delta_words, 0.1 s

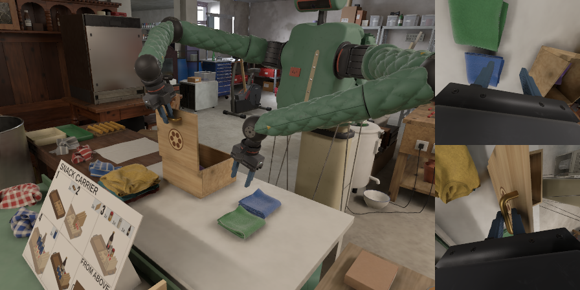R -181 291 1071, 25 93 28, 63 -38 68, 18. L 94 477 945, -18 97 17, -72 -24 65, 55. Camera 616, 1 35 94, 100 -2 0

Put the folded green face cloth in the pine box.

R right 0 tipaway 0 L right 15 down 21 near 40 tipaway 1
